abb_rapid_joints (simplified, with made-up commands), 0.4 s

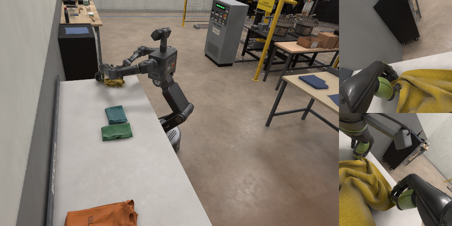R joints 82 -6 -97 89 47 -105 118, 455 91 879, 6 -3 -100, 91 -42 7, 0, tips 17 43 122, 21 58 126, 4 56 124, -13 52 122, -27 54 109. L joints 77 43 -89 82 63 -49 32, 606 220 836, -4 1 -100, -97 25 4, 12, tips 17 -39 120, 21 -64 124, 4 -68 124, -13 -68 121, -28 -69 109. Torso joints 388. Base. Camera -919 1855 2001, 33 -75 -58, -89 -45 8
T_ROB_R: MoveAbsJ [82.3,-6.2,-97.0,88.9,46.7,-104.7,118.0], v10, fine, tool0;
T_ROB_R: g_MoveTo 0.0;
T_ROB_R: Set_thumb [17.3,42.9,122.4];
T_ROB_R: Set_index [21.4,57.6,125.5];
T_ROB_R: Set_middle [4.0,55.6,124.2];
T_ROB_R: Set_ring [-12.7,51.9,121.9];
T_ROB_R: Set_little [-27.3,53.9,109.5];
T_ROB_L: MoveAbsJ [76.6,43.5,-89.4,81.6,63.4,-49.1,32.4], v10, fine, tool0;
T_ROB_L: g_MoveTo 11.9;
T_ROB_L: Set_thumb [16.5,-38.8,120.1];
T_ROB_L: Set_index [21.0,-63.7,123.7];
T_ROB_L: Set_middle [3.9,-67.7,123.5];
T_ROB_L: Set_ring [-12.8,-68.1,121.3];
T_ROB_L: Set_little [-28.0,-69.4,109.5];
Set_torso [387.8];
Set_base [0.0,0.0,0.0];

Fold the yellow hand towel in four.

T_ROB_R: MoveAbsJ [82.3,-6.2,-96.9,88.9,46.7,-104.7,118.0], v10, fine, tool0;
T_ROB_R: Set_thumb [17.3,59.0,115.3];
T_ROB_R: Set_index [20.3,44.7,120.6];
T_ROB_R: Set_middle [4.3,51.3,122.2];
T_ROB_R: Set_ring [-12.7,52.5,121.9];
T_ROB_R: Set_little [-27.1,54.5,109.4];
T_ROB_L: MoveAbsJ [76.1,43.9,-89.5,82.1,63.4,-49.0,32.6], v20, fine, tool0;
T_ROB_L: g_MoveTo 0.0;
T_ROB_L: Set_thumb [16.5,-42.2,120.2];
T_ROB_L: Set_index [21.1,-58.2,122.8];
T_ROB_L: Set_middle [3.9,-63.9,123.5];
T_ROB_L: Set_ring [-12.8,-61.9,121.3];
T_ROB_L: Set_little [-27.0,-64.0,109.5];
Set_base [-0.1,0.0,0.0];
